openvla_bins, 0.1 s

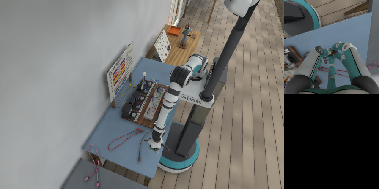R 96 408 1345, -4 65 76, -100 -4 -1, 12, tips 0 -9 145, 19 -8 147, 9 13 145, -10 14 146, -14 -6 147. Base. Camera 2196, 4 -65 -76

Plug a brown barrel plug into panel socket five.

125 144 129 128 137 138 0 128 128 128 128 128 128 128 128 128 128 128 128 128 128 128 128 128 128
